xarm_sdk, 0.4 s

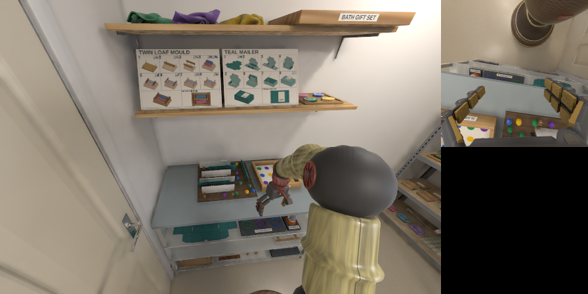R 435 -244 148, 0 0 -100, 0 100 0, 132. Base. Camera 60 161 865, 79 -26 -56, -31 -95 0
arm.set_servo_cartesian([434.7, -243.6, 148.3, 179.9, -0.1, -180.0])
arm.set_gripper_position(850)
base.move(0.0, 0.0, 0.0)

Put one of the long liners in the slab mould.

arm.set_servo_cartesian([434.9, -244.1, 135.6, 180.0, -0.1, -180.0])
